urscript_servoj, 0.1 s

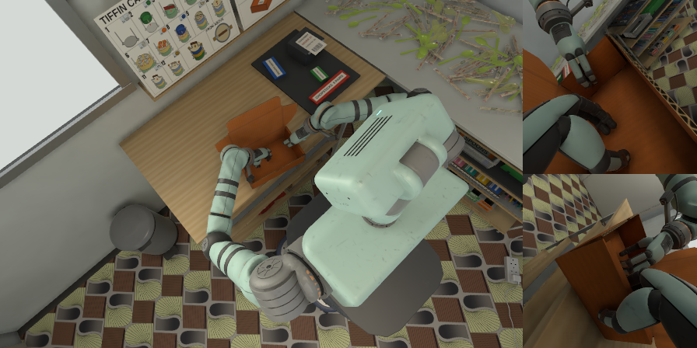R joints 26 54 -44 119 62 -57 -11, 413 -154 791, 33 -8 -94, 23 97 0, 10, tips 13 38 103, 18 60 104, 3 60 104. L joints 44 23 -46 87 88 -78 -20, 436 -7 774, 0 0 -100, 1 100 0, 31, tips 12 -18 104, 17 -62 105, 4 -63 105. Torso joints 242. Base. Camera 67 208 1764, 32 -17 -93, -66 -75 -9
servoj([0.4598, 0.9341, -0.7634, 2.0787, 1.0848, -0.9990, -0.1839]) # right
rq_move(225) # right
set_thumb([0.013, 0.038, 0.103]) # right
set_index([0.018, 0.060, 0.104]) # right
set_middle([0.003, 0.060, 0.104]) # right
servoj([0.7745, 0.4072, -0.8025, 1.5235, 1.5439, -1.3655, -0.3405]) # left
rq_move(157) # left
set_thumb([0.012, -0.018, 0.104]) # left
set_index([0.017, -0.062, 0.105]) # left
set_middle([0.004, -0.063, 0.105]) # left
set_torso([0.242])
set_base([0.000, 0.000, 0.0000])

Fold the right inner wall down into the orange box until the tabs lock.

servoj([0.4675, 0.9279, -0.7649, 2.0781, 1.0867, -1.0052, -0.1779]) # right
rq_move(255) # right
set_thumb([0.017, 0.063, 0.087]) # right
set_index([0.017, 0.048, 0.101]) # right
set_middle([0.003, 0.057, 0.103]) # right
servoj([0.7616, 0.4018, -0.8041, 1.5014, 1.5343, -1.3529, -0.3709]) # left
rq_move(148) # left
set_thumb([0.012, -0.017, 0.105]) # left
set_base([0.000, 0.000, -0.0002])
